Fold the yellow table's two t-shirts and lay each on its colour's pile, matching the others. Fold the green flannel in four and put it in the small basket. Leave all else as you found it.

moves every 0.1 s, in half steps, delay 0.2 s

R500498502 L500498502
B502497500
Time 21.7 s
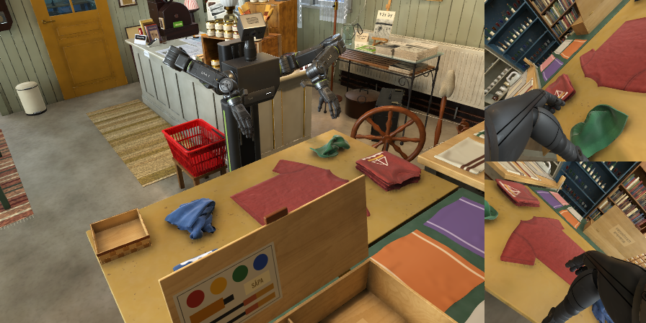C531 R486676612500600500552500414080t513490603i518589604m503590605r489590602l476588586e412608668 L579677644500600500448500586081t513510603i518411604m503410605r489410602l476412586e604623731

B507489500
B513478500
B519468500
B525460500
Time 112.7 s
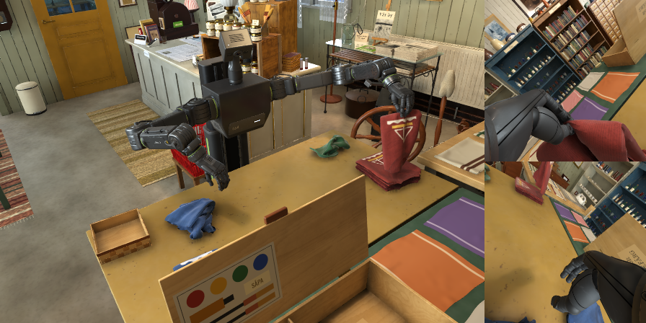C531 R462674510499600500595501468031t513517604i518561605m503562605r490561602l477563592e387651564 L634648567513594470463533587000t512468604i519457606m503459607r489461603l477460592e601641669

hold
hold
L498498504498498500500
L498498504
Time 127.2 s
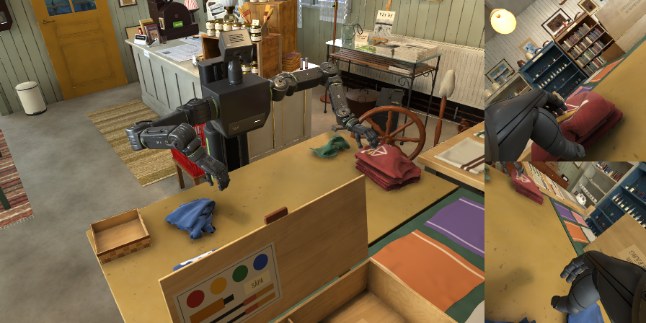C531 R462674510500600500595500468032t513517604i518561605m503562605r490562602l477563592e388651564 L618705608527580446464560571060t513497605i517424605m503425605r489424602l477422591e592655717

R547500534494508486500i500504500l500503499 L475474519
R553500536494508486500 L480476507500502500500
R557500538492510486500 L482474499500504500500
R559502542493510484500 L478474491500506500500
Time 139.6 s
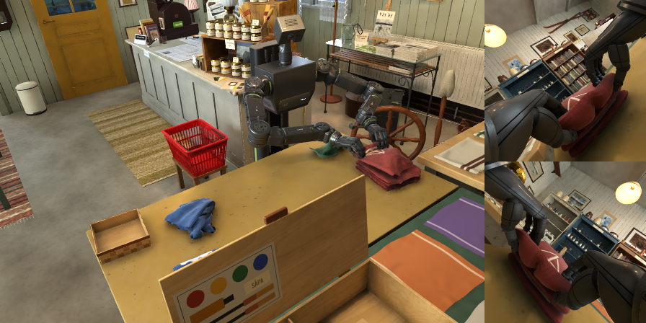C531 R609708598550576459559435452012t513524605i518549607m504550606r490550603l477554592e499680609 L632708611510577436489564576012t512475605i518451606m503451606r489451602l476455592e656688726

Rt500505499i499496498m500492498r500495500l500495500 Lt500497499i500509498m500508499r500506499
Rt500510497i499492497m500495497r500493500l500493500 Lt500492498i500505498m500505498r500506499
Rt502526489i498483493m500490494l501492500 Lt502477493i498512496m501507496
Rt505539479i497475488m501486492 Lt504462483i497520491m501511493
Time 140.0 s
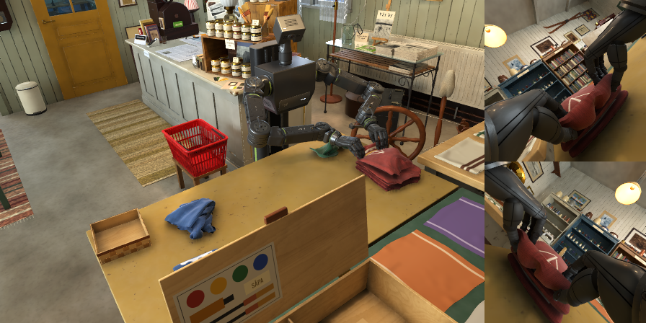C531 R609708598550576459559435452008t513525606i518547607m504546608r489544603l476548592e499680609 L632708611510577436489564576008t513475606i518455606m503455607r489457603l476460592e656688726

Rt506542475i497472486m501485492r502491495 Lt506454472i497527486m501515491
L500502500500500500500m502515491
R498506500 Lr502507497e502494498
Rt506540474i497472485m502485492
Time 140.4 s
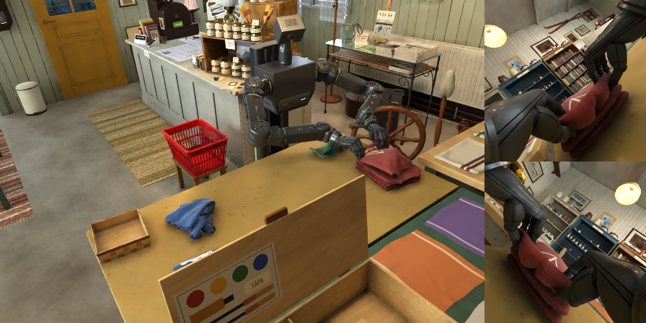C531 R609708598550576459559435452004t513529605i518546606m501545606r488542604l477541592e500680609 L631707611510576436489565576003t512471605i518455606m501455607r488460603l476460592e656688726

Rm501484492r502494497
Li497527485r502506497
hold
Rt505540475
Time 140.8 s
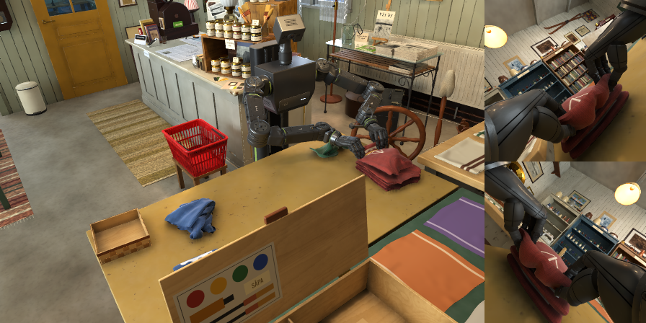C531 R609708598550576459559435452003t513530604i518546607m503546607r489538602l477540592e500680609 L632707611510576436489565575002t513470605i518455606m504455607r489461603l476460592e657687725

Rr502496498 Lt506458473
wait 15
R498492500 L500492500
R498478500 L502478498
R500466498m500484491 L504468496
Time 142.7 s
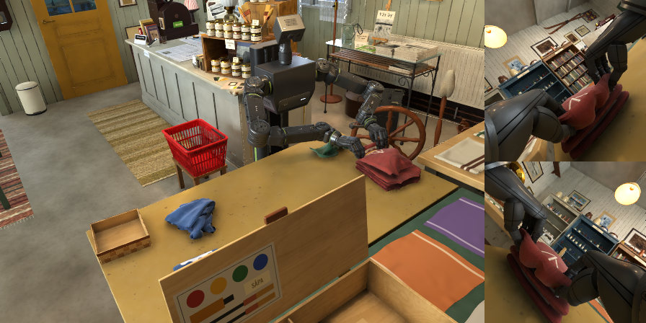C531 R609708598550576459559435452003t514530604i518546607m505546607r490537602l477540592e500680609 L632707611510576436489565575002t513470605i518455606m504455607r489462602l476460592e657687725

R500458496e502472492 L504460496
R498456496e502470492 L504458496
R498454494e500468492 L506456496
R500454494 L506456492
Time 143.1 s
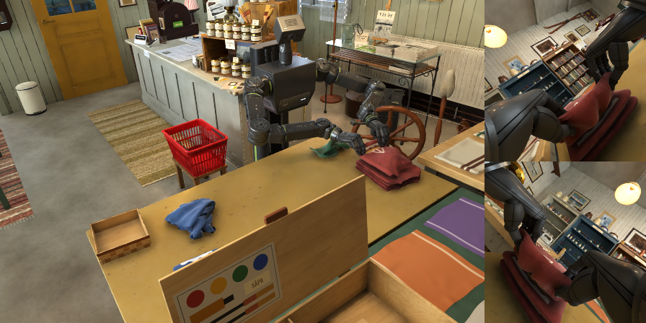C531 R609702597550576459559435452003t513530604i518546607m503545607r490537601l477540592e499677608 L633702610509577436489564576002t513469605i518455606m504455607r489463602l476460592e658684725

R502454492 L506454490
R502452490 L508452488
R502450488 L508450488
R504446486 L509450484
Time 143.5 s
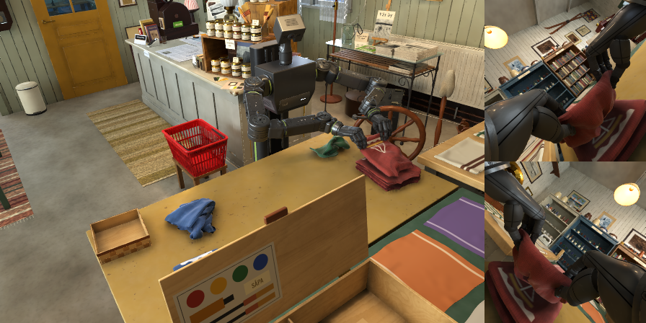C531 R610694596550576459559435452003t513530604i518546607m503545607r490536601l477540592e499672607 L634694609509577436489564576002t513469605i518455606m504455607r489463602l476460592e659680723

R507446482e504464494 L511448482
R509444478e506458494 L513446478
R511444474 L515444476
R513444472 L517442473e503460476
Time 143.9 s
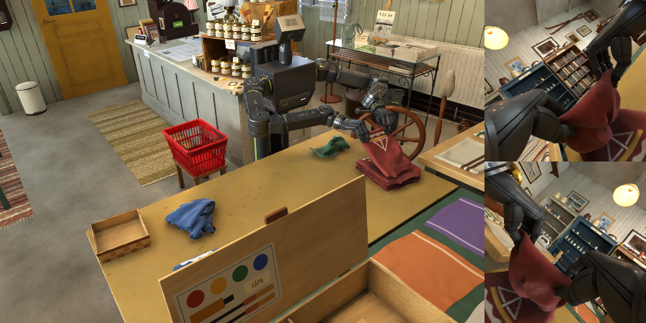C531 R611685593550576459559436452003t513530604i518546607m503545607r490536601l477540592e500666606 L636685605509577436489564576002t513469605i518455606m504455607r489463602l476460592e660675720

R513444470 L517442471
R513444466 L519442471
R515444466 L519444469
R515446466 L519446469
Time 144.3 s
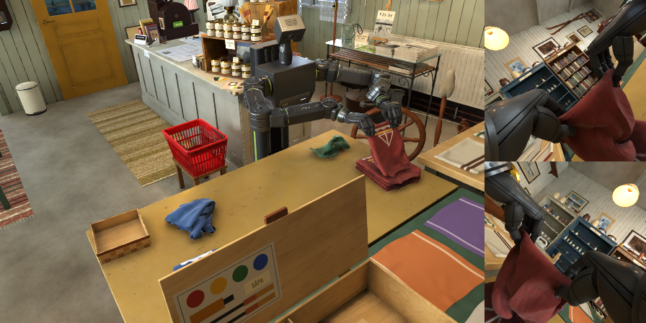C531 R613676588550577459560436452003t513530604i518546607m503545607r490536601l477540592e502659606 L638677601509577436489564576002t513469605i518454606m504455607r489463602l476460592e660668716

R515448466 L519448469
R513450466502502500500 L519450469500500500500
R513452468504504502500 L519450469502498500500
R513454468504506504500e524460507 L519452471504496500500
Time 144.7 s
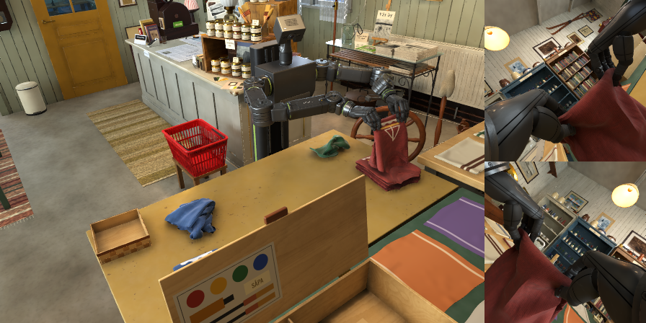C531 R617666581550577460560436452003t513530604i518546607m503545607r490536601l477540592e505654606 L642666594509577437489564576002t513469605i518454606m504455607r489463602l476460592e660662711

R513456468504506504500 L519456471506496500500
R515458468502506504500 L517460471506496500500
R513462468502506504500 L517462471506496500500e483460467
R513464470502506504500 L515464472506496500500e481464465
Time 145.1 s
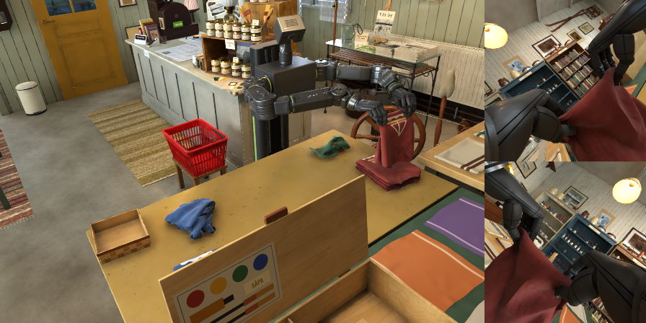C531 R620658575547579460560438448003t513530604i518546607m503545607r490536601l477540592e509647607 L646658588510579439488562578002t513469605i518454606m504455607r489463602l476460592e658656705

R511466470504506504500 L515466472e481472467
R511470472504506504500 L515468474504496500500e479478465
R511470472502506504500 L515470474504496500500e479476469
R511472472502506504500 L513474476504496500500
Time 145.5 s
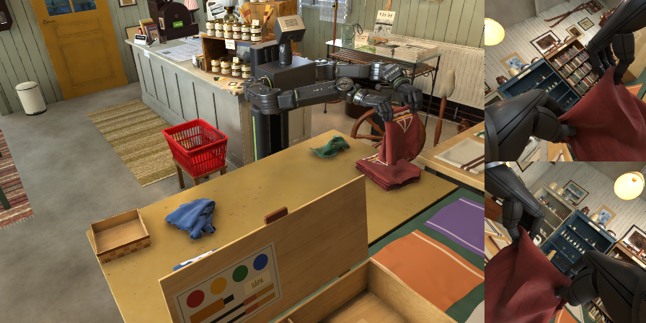C531 R622653570544581460559441446003t513530604i518546607m503545607r490536601l477540592e514643608 L648653583510581442487559579002t513469605i518454606m504455607r489463602l476460592e655650699

R509474474 L513476478504498500500
R505482482502504502500 L508484486
L504492494502498500500
hold
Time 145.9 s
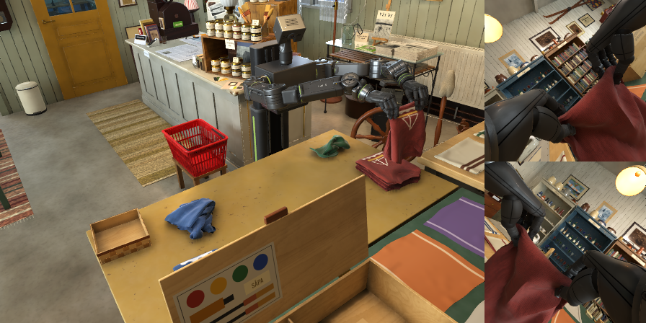C531 R625647565541582461559443443003t513530604i518546607m503545607r490536601l477540592e519639610 L651647578511582444485557581002t513469605i518455606m504455607r489463602l476460592e651646694

hold
hold
hold
hold
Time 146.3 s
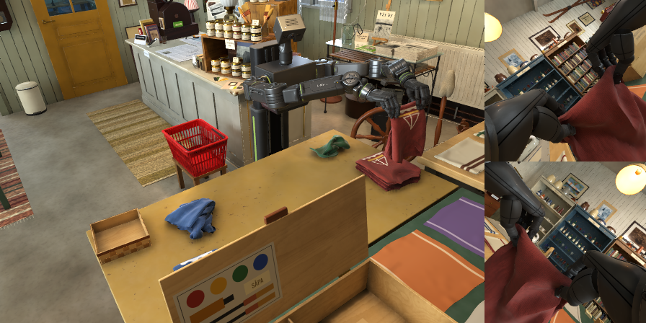C531 R625647564540583461559444442003t513530604i518546607m503545607r490536601l477540592e520638611 L651647578511582445484557581002t513469605i518455606m504455607r489463602l476460592e650645693

hold
hold
hold
hold
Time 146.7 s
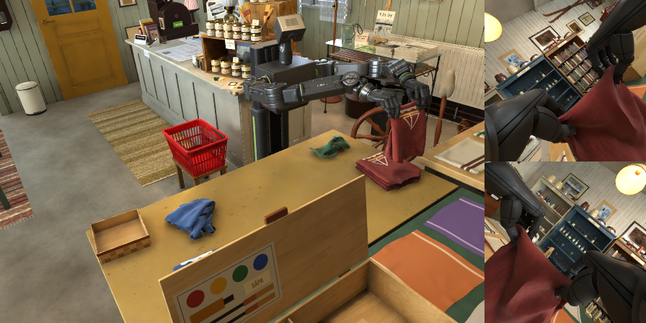C531 R625647564540583461559444442003t513530604i518546607m503545607r490536601l477540592e520638611 L651647577511582444484557581002t513469605i518455606m504455607r489463602l476460592e650645693

hold
hold
R500504490498500500500 L504504492
R507508478 L511506480498500500500
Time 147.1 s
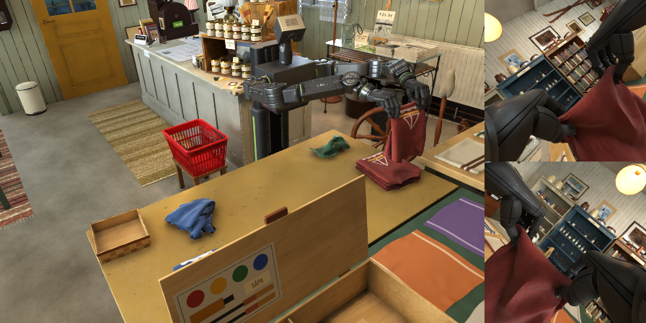C531 R625647564540583461559444442003t513530604i518546607m503545607r490536601l477540592e520638611 L651647578511582444484557581002t513469605i518455606m504455607r489463602l476460592e650645693

R509512470498500498500 L513510472
R509514470 L515512472496500498500
R509514472498502498500 L513514474
R507514474496502498500 L511516478496498498500
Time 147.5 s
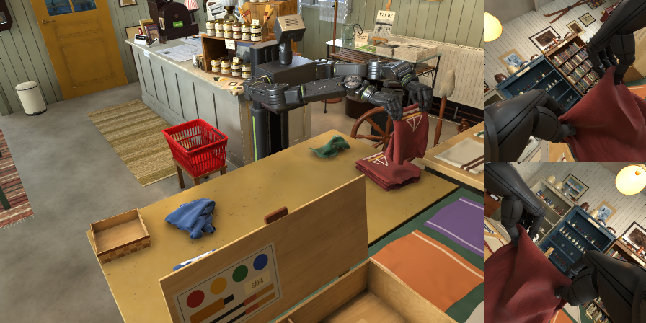C531 R627648560541582460559443443003t513530604i518546607m503545607r490536601l477540592e523639611 L653648574510582444485557581002t513469605i518455606m504455607r489463602l476460592e648645690

R507518476 L511518480
R507520478496500498500 L511520480496498500500
R505522482 L509522482
R503524484498500498500 L506524486496500498500
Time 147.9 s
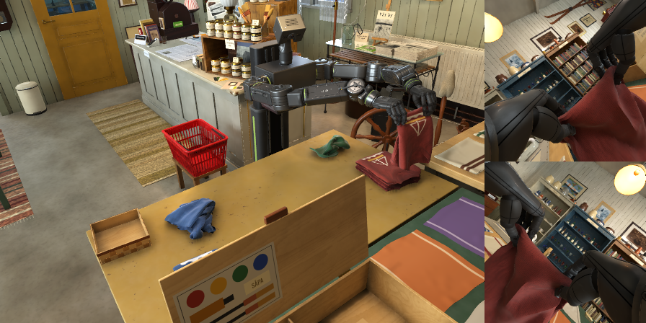C531 R629650556542581459558441443003t513530604i518546607m503545607r490536601l477540592e526641612 L655650569511581442485559579002t513469605i518455606m504455607r489463602l476460592e645647686

R502528490496500496500 L504528492496500498500
R502532494 L504532496494500498500
R500538496496502496500 L504536498
R498542496496502496500 L504540498494500498500
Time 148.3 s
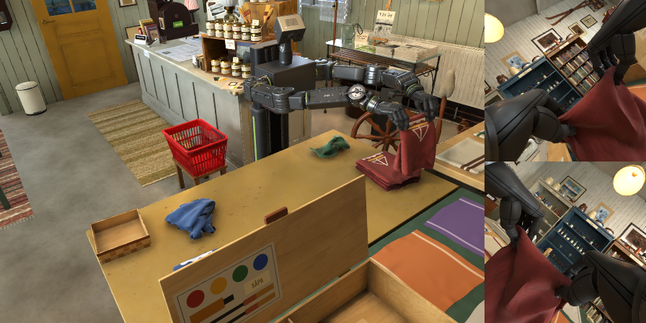C531 R630654553544579458557439445003t513530604i518546607m503545607r490536601l477540592e528644613 L656655566512579440485561578002t513469605i518455606m504455607r489463602l476460592e643649684

R498542498494500496500 L502542500494500500500
R496542502 L500542504494500500500
R492538510498500498500 L496538514
R487534518e480522493 L489536522
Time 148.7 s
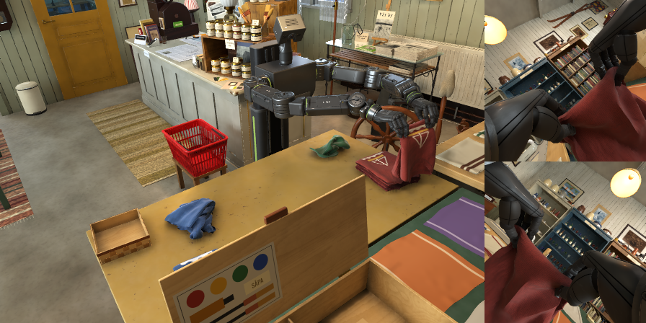C531 R631661552546577456555436446003t513530604i518546607m503545607r490536601l477540592e528649612 L657661565512577437486564576002t513469605i518454606m504455607r489463602l476460592e644654684

R481532527e474520489 L483534531e521528527
R477532535e468520487 L479532537e523530531
R475532539 L479530541e523530533
R475532541 L479532543e521534533
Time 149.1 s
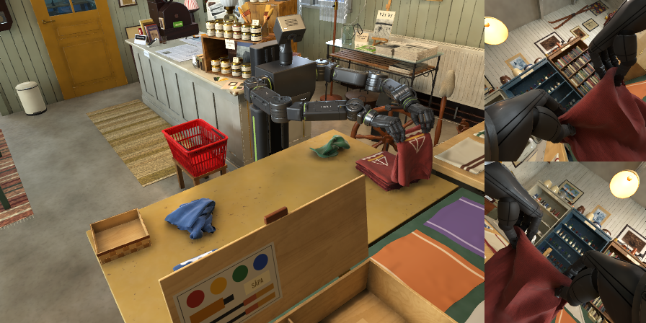C531 R629667555546576455554436446003t513530604i518546607m503545607r490536601l477540592e524653610 L655667568512576436486565575002t513469605i518454606m504455607r489463602l476460592e647659687

R477532539498500500500 L481532541e519532535
R477530537 L481530539498500500500e517532535
R477532535498500498500 L481530539
R477530535 L481532539498500498500
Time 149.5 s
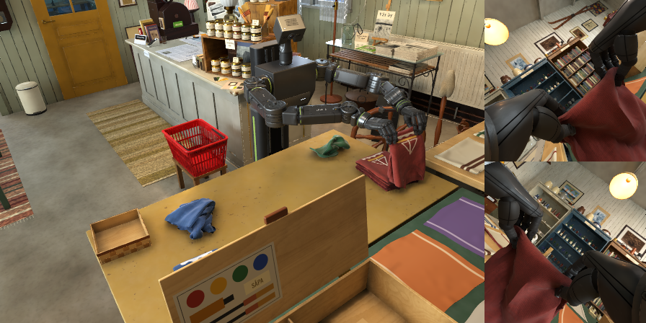C531 R625673562546576455554435447003t513530604i518546607m503545607r490536601l477540592e518657608 L652673575512576436486565575002t513469605i518454606m504455607r489463602l476460592e651664694

R479530537498500498500 L481530539498500498500
R479530537 L483530539
R479530537498500498500 L483530537496500500500
R479528535 L483530537
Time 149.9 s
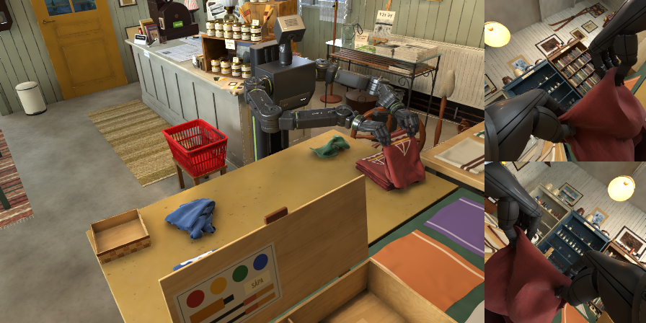C531 R622678568547575454553434447003t513530604i518546607m503545607r490536601l477540592e513662607 L648678582513575435486566574002t513469605i518454606m504455607r489463602l476460592e653670700

R479528535498500498500 L483530537
R479528533e484518499 L483528535498498500500
R481530531 L483528533
R481530531498500498500 L485528534498500500500
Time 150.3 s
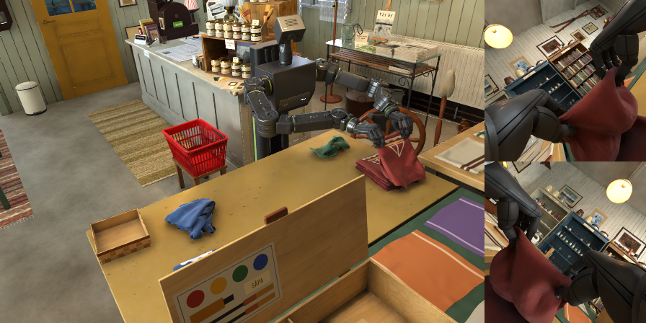C531 R620682574548574453553433448003t513530604i518546607m503545607r490536601l477540592e510667607 L646682587513574434486567573002t513469605i518454606m504455607r489463602l476460592e655676706

R483530529 L487528532
R483528527 L487528530
R483528525 L487528528
R483526525 L487526528
